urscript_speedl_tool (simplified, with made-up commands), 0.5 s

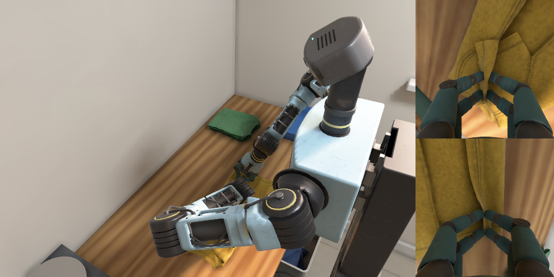R 104 961 935, -37 91 21, -76 -42 49, 0, tips 19 -9 128, 19 7 127, -19 8 128, -19 -7 128. L -20 958 664, -42 91 1, 91 42 -1, 0, tips 18 10 128, 19 -7 127, -19 -8 128, -19 8 128. Base. Camera 987, -3 63 77, 100 4 0

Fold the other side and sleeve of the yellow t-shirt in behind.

right: speedl(in_tool([0.000, -0.009, -0.012, 0.00, 0.00, 0.00]), a=5)
right: rq_move(183)
right: set_thumb([0.000, -0.047, 0.016])
right: set_index([0.000, 0.061, 0.026])
right: set_middle([0.000, 0.062, 0.027])
right: set_ring([0.000, -0.064, 0.027])
left: speedl(in_tool([-0.001, 0.008, -0.012, 0.00, 0.00, 0.00]), a=5)
left: rq_move(183)
left: set_thumb([0.000, 0.043, 0.015])
left: set_index([0.000, -0.061, 0.026])
left: set_middle([0.000, -0.062, 0.026])
left: set_ring([0.000, 0.062, 0.026])
set_base([0.000, 0.000, 0.000])
